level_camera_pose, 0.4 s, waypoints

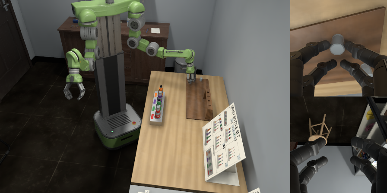R -419 965 1121, -2 87 -50, 100 0 -4, 40, tips 18 -28 146, 18 28 147, -18 28 146, -18 -28 146. L 431 1214 1659, 24 97 -9, 38 -1 93, 23, tips 18 17 147, 18 -22 147, -18 -10 147, -18 11 147. Base. Camera 1254, 1 65 76, 100 -2 0
R395741530498587450600500496040t500500500i500500500m500500500r500500500 L608804665524597491538499593023t500500500i500500500m500500500r500500500 B500500500

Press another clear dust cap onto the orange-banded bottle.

L608804665524597491538499593006t500495498i500506498m500508497r500492497
